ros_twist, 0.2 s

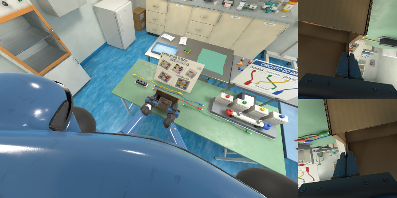R 508 -91 935, 90 -16 -40, 18 98 0, 6. L 542 102 938, 91 -14 -40, 14 99 -1, 6. Base. Camera 91 20 1714, 45 15 -88, 31 -95 0

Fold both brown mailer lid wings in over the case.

right_twist: {linear: {x: -0.009, y: 0.002, z: -0.026}, angular: {x: -0.04, y: -0.26, z: 0.02}}
right_gripper: {position: 0.000}
left_twist: {linear: {x: -0.009, y: 0.003, z: -0.021}, angular: {x: -0.04, y: -0.26, z: -0.02}}
left_gripper: {position: 0.000}
cmd_vel: {linear: {x: 0.000, y: 0.000}, angular: {z: 0.00}}
